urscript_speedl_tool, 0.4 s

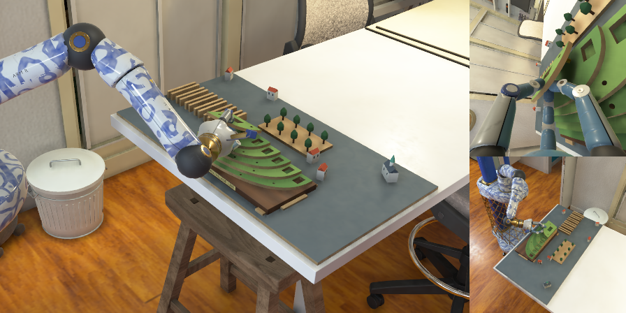R 14 769 1286, 28 22 94, -22 96 -16, 4, tips 0 -14 147, 7 6 144, -6 5 146. Base. Camera 864, 2 55 83, 100 -4 0

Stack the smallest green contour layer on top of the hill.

speedl(in_tool([0.000, 0.015, 0.002, -0.25, 0.00, -0.04]), a=5)
rq_move(255)
set_thumb([0.000, 0.000, 0.000])
set_index([0.000, 0.000, 0.000])
set_middle([0.000, 0.000, 0.000])
set_base([0.000, 0.000, 0.000])
